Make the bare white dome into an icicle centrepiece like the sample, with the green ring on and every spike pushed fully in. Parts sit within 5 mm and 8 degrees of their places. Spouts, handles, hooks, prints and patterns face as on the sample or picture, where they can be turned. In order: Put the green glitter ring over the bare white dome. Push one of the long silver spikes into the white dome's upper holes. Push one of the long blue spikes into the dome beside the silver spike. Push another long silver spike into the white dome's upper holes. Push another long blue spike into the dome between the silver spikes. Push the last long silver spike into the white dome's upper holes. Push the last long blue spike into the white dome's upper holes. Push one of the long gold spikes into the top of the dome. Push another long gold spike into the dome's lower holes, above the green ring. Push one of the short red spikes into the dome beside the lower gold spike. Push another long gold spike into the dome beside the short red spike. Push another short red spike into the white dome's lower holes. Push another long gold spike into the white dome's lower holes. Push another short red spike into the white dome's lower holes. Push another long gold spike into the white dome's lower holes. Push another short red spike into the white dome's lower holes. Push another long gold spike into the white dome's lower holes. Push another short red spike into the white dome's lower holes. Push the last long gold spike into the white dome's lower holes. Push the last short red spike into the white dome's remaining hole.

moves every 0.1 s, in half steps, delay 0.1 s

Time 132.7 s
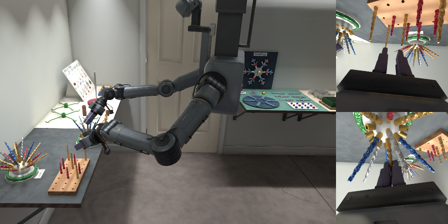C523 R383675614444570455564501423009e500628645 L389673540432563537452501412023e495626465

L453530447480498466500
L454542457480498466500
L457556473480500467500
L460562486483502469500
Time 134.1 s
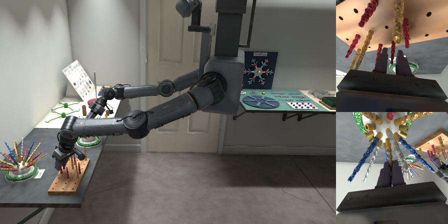C523 R382675614444570454564501423009e500628645 L371695532463590521451500413023e468621501

hold
hold
hold
L502500498500500500477
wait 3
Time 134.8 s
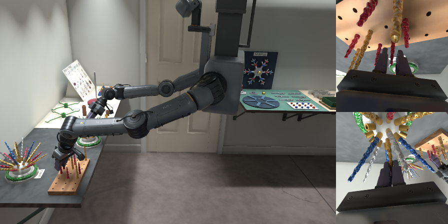C523 R382675614444570454564501423009e500628645 L371695532463590521451500413023e468621501

hold
hold
hold
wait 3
L502484500
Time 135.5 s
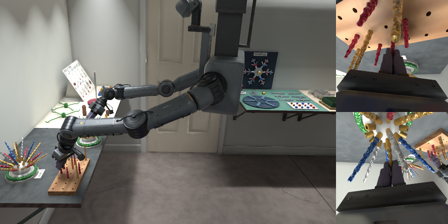C523 R382675614444570454564501423009e500628645 L371695531463590521451500413008e468621501

L502462502
L508438508501500506500
L517426523501500512500
L530434542500502520500
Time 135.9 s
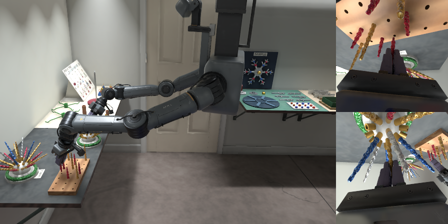C523 R382675614445570454564501423009e500628645 L372685533460589521451498413008e471620493

L536448568503504530500
L540466587505506534500e541530452
L541480600508506535500e536530467
L538492606512508534500
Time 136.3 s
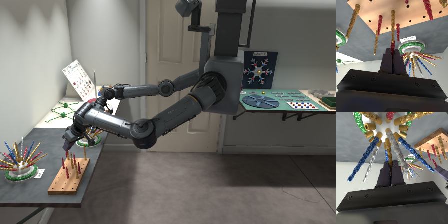C523 R382675614444570454564501423009e500628645 L379675549442578524450489414008e479626483

L539502608516510533500
L540510606518512533500
L542516603519512531500
L542520597521514530500e521542514
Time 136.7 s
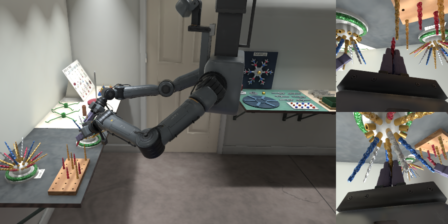C523 R382675614444570454564501423009e500628645 L388675572427558537447487416008e485636483

L543522591521514530500e520542518
L545522580523514530500e522544524
L545522572523516528500
L540520559522516526500
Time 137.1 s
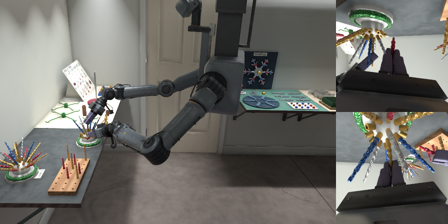C523 R382675614444570454564501423009e500628645 L398680592423534553440489421008e490645488

L535518547520514524500
L523514532515510519500
L510510516511506512500
L501506506506502507500
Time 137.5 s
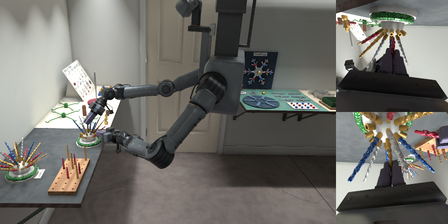C523 R382675614444569454564501423009e500628645 L404683601424514563435489425008e493652494

L500502502
hold
hold
R503504497 L496506501
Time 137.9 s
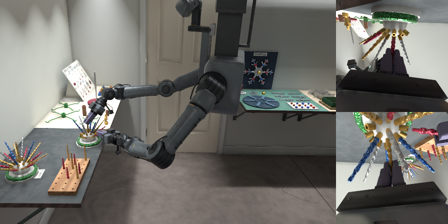C523 R382675614444570454564501423009e500628645 L404684602424512564435489425008e493652495

L491510504
L491510506
R503506497 L493508506
R505508497 L495508505
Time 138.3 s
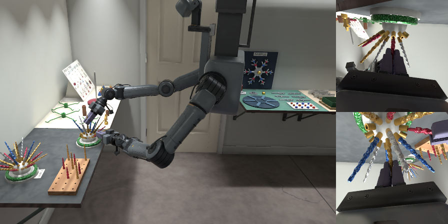C523 R382675614444569454564501423009e500628645 L402686603424512564435489425008e493653497

R505510497 L495508505
R507516496499498496500 L492514508498500498500
R510520498 L488518511
R509520496 L488518511
